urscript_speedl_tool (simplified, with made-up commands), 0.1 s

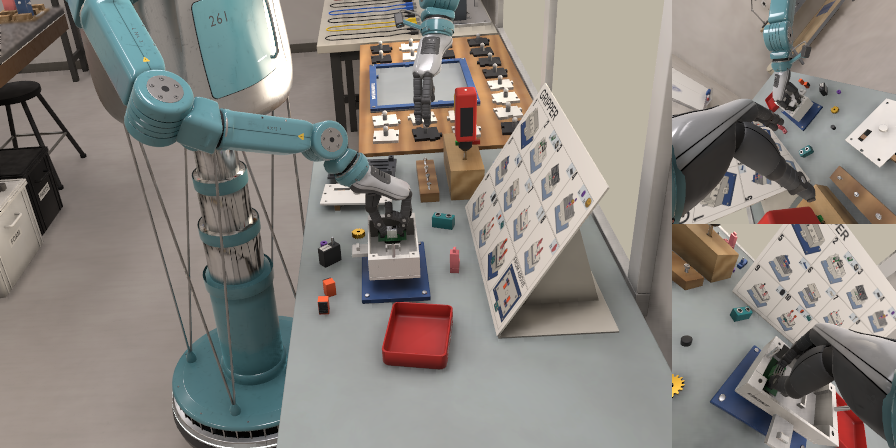R 41 726 1195, 2 100 2, 100 -2 -5, 5, tips 16 32 124, 16 59 124, 7 45 63. L 130 580 1406, 0 100 -1, 26 1 97, 96, tips 15 12 123, 21 -106 124, 4 -106 125. Base. Camera 1599, -4 51 86, 100 9 0

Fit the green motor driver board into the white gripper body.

right: speedl(in_tool([0.000, 0.000, 0.000, 0.00, 0.00, 0.00]), a=5)
right: rq_move(255)
right: set_thumb([0.000, 0.000, 0.000])
right: set_index([0.000, 0.000, 0.000])
right: set_middle([0.000, 0.000, 0.000])
left: speedl(in_tool([0.000, 0.000, 0.000, 0.00, 0.00, 0.00]), a=5)
left: rq_move(0)
left: set_thumb([0.000, 0.000, 0.000])
left: set_index([0.000, 0.000, 0.000])
left: set_middle([0.000, 0.000, 0.000])
set_base([0.000, 0.000, 0.00])
